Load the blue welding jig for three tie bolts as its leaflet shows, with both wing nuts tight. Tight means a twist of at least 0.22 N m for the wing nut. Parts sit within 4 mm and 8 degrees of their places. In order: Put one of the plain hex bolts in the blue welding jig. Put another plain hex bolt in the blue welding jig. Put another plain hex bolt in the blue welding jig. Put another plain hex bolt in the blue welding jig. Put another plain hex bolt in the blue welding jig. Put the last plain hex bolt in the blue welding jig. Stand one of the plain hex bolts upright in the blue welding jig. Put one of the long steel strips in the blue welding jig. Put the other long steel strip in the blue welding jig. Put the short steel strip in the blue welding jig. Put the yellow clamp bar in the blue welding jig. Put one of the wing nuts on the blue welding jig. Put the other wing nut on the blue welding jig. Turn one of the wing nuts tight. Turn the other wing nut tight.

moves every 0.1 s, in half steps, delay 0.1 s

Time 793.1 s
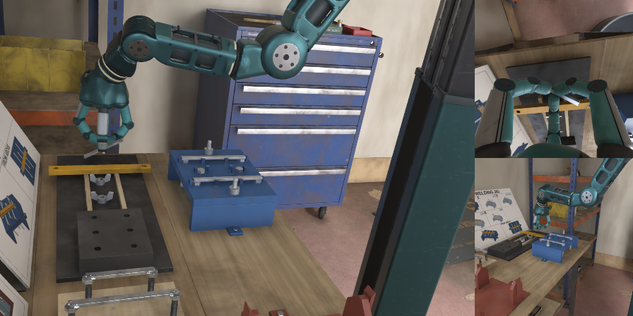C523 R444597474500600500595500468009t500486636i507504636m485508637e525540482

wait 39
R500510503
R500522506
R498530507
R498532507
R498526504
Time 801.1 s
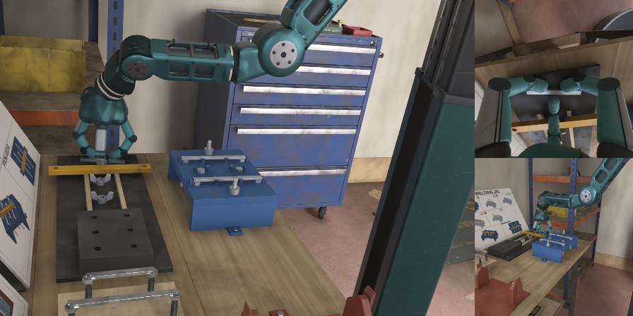C523 R443606475500600500593500464024t500480636i518510636m482510636e524539482

Rt500502500i498499500m502499500
Rt500504500i496498500m504498500
hold
R501506502t500504501i496498501m504498501
Rt500503501i497498501m504498501
Rt500503501i496498501m504498501
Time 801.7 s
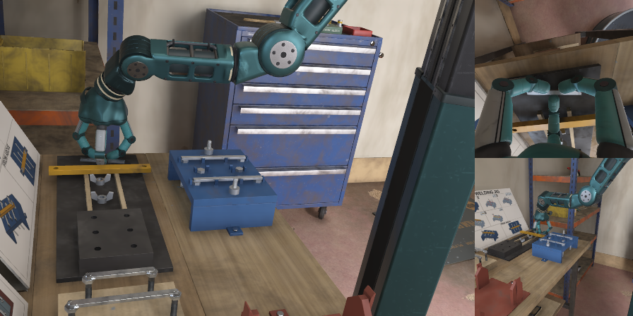C523 R443606475500600500593500464015t500484636i514508636m486508636e524539482

Rt500499500i496498500m499500500
Ri496497500
Rt500501499i498499499m502499499
Rt500502499i499499499m504498499
hold
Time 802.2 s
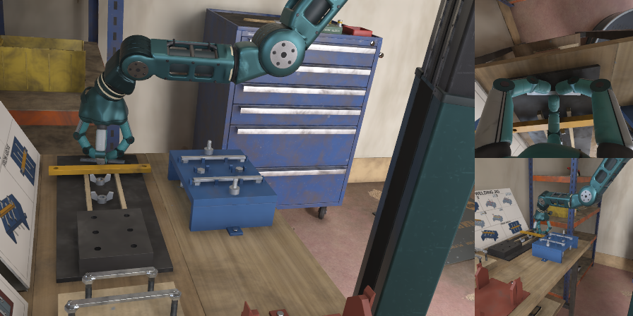C523 R443606476500600500593500464012t500485636i511506636m486508636e524539482

R500500500
R500494500
R500488500
R500482500
R502476499
